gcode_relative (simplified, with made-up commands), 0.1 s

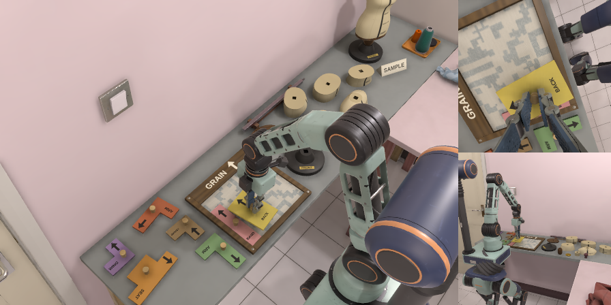R 392 -28 84, 1 0 -100, -99 15 0, 15. Base. Camera -40 602 1284, 40 -48 -78, -76 -65 0

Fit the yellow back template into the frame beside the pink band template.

G91 G1 X0.5 Y-1.7 Z-7.7 A0.2 B0.2 C-1.2 S0.0
